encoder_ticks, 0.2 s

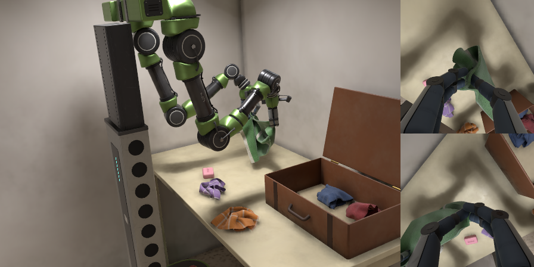R joints -7 9 118 28 -92 141, 531 -118 262, 8 0 -100, -59 -81 -5, 0, tips 0 -6 141, 12 1 142, -12 9 144. L joints -12 9 118 20 -87 151, 534 86 262, 8 0 -100, 69 -72 5, 0, tips 0 9 146, 12 -7 148, -12 -8 148. Torso joints 711. Base. Camera -469 -1557 815, 38 87 -31, 90 -43 -9
1970,2146,3392,2361,1001,3655,0,0,-6,141,12,1,142,-12,9,144,1907,2149,3386,2277,1053,3765,0,0,9,146,12,-7,148,-12,-8,148,711,0,0,2048

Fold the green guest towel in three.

1970,2146,3392,2361,1001,3655,0,0,8,134,12,-5,140,-12,-5,139,1907,2149,3386,2276,1053,3765,0,0,-17,132,12,14,137,-12,14,137,711,0,0,2048
